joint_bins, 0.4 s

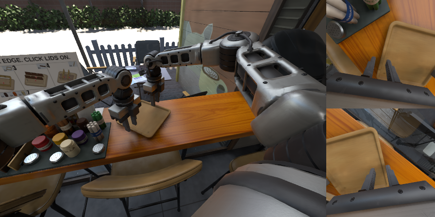R joints 102 42 -116 74 -76 76 2, 536 -290 46, 0 0 -100, 45 -89 0, 30. L joints 86 -12 -90 57 86 -89 96, 453 -124 47, -1 0 -100, 45 -89 0, 30. Torso joints 479. Base. Head -34 40. Camera 110 -48 412, 63 -43 -64, -56 -83 0

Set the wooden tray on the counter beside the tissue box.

127 128 128 127 128 127 128 70 127 127 127 127 127 129 128 69 128 128 128 128 128 128
